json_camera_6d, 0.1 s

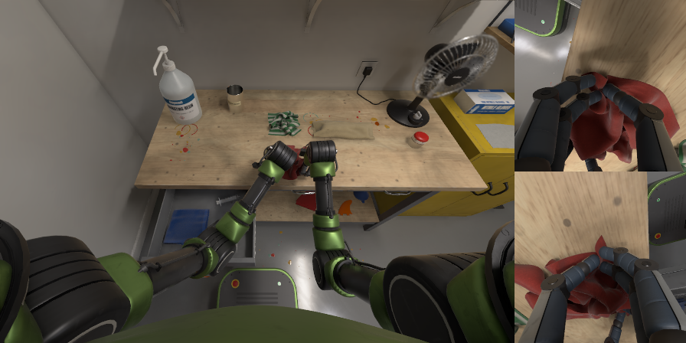R 201 -5 848, -7 51 86, -21 83 -52, 0, tips 0 -9 146, 12 7 146, -12 5 148. L 68 7 840, 7 50 86, -31 -81 50, 4, tips 0 12 146, 12 -14 146, -12 -4 147. Base. Head 0 58. Camera 1635, 0 -53 -85
{"right": {"position": [0.201, -0.005, 0.848], "rotation": [0.976, 0.213, -0.049, -0.207, 0.831, -0.516], "gripper": 0.000, "thumb": [0.000, -0.009, 0.146], "index": [0.012, 0.007, 0.146], "middle": [-0.012, 0.005, 0.148]}, "left": {"position": [0.068, 0.007, 0.840], "rotation": [-0.948, 0.302, -0.105, -0.313, -0.809, 0.498], "gripper": 0.004, "thumb": [0.000, 0.012, 0.146], "index": [0.012, -0.014, 0.146], "middle": [-0.012, -0.004, 0.147]}, "base": [0.000, 0.000, 0.000], "head": [0.001, 1.013]}

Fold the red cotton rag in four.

{"right": {"position": [0.201, -0.003, 0.850], "rotation": [0.976, 0.214, -0.049, -0.207, 0.830, -0.518], "gripper": 0.000, "thumb": [0.000, 0.025, 0.124], "index": [0.012, -0.018, 0.133], "middle": [-0.012, -0.023, 0.131]}, "left": {"position": [0.068, 0.009, 0.843], "rotation": [-0.948, 0.302, -0.105, -0.313, -0.808, 0.499], "gripper": 0.000, "thumb": [0.000, -0.012, 0.133], "index": [0.012, 0.004, 0.139], "middle": [-0.012, 0.014, 0.137]}, "base": [0.000, 0.000, 0.000], "head": [0.000, 1.013]}
